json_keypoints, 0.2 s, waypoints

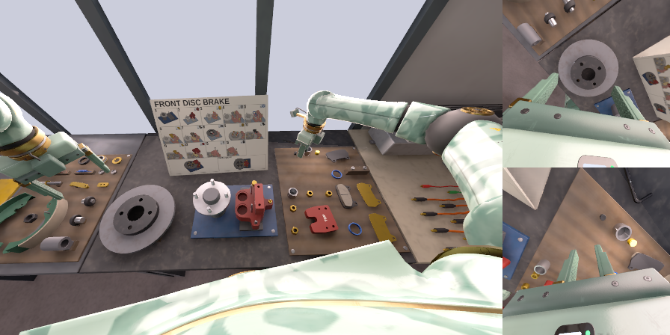R 510 -309 90, -1 1 -100, 64 -77 -1, 32. L 431 367 224, -1 0 -100, 57 -82 0, 100. Base. Head -12 54. Camera 119 -15 594, 57 -12 -81, -21 -98 0
{"right": {"points": [510.8, -310.3, 210.3, 493.6, -288.7, 90.7, 526.7, -328.7, 89.9]}, "left": {"points": [431.9, 366.7, 343.7, 465.3, 317.3, 223.5, 397.3, 416.2, 223.9]}, "base": [0.0, 0.0, 0.000], "head": [-0.208, 0.943]}

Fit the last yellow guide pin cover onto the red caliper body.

{"right": {"points": [534.1, -362.0, 194.8, 516.5, -341.5, 75.1, 549.6, -381.4, 74.6]}, "left": {"points": [431.7, 366.4, 344.3, 465.1, 317.0, 224.1, 397.1, 415.9, 224.5]}, "base": [-0.1, -0.1, 0.000]}
